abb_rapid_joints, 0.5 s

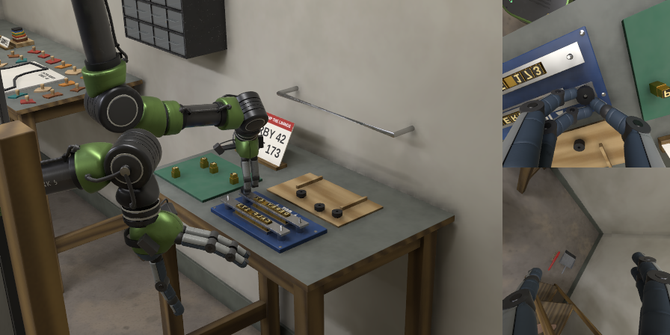R joints 2 -31 134 0 -102 0, 362 -230 229, 67 -2 -74, 74 -2 67, 126, tips 0 -75 146, 12 74 147, -12 74 147. L joints 37 -1 82 -39 -69 -100, 355 504 47, 1 -1 -100, -27 96 -1, 5, tips 0 14 144, 12 -20 147, -12 2 139. Torso joints 825. Base. Camera 548 -1251 888, -10 91 -41, 100 9 -4
T_ROB_R: MoveAbsJ [2.2,-30.6,134.5,0.0,-101.6,-0.4], vmax, fine, tool0;
T_ROB_R: g_MoveTo 126.1;
T_ROB_R: Set_thumb [0.0,-74.9,145.6];
T_ROB_R: Set_index [11.5,73.7,146.7];
T_ROB_R: Set_middle [-11.5,73.7,146.7];
T_ROB_L: MoveAbsJ [36.6,-1.2,82.1,-39.1,-69.4,-100.2], vmax, fine, tool0;
T_ROB_L: g_MoveTo 5.4;
T_ROB_L: Set_thumb [0.0,13.7,144.0];
T_ROB_L: Set_index [11.5,-19.9,146.5];
T_ROB_L: Set_middle [-11.5,2.3,139.3];
Set_torso [824.9];
Set_base [0.0,0.0,0.0];

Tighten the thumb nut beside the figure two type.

T_ROB_R: Set_index [11.5,73.6,146.8];
T_ROB_R: Set_middle [-11.5,73.6,146.8];
T_ROB_L: MoveAbsJ [36.5,-1.3,82.2,-39.3,-69.4,-100.1], vmax, fine, tool0;
T_ROB_L: g_MoveTo 14.9;
T_ROB_L: Set_thumb [0.0,19.5,144.5];
T_ROB_L: Set_index [11.5,-25.7,147.1];
T_ROB_L: Set_middle [-11.5,-4.6,140.7];
Set_base [0.2,0.0,0.0];
